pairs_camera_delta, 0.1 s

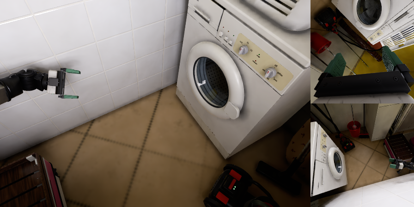R -334 -80 834, 98 8 20, 9 -100 -1, 94. Camera 1244, 1 -57 -82

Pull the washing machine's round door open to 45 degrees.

position x=+58 y=+13 z=+1 rotation rx=+12.5 ry=-4.0 rz=+2.9
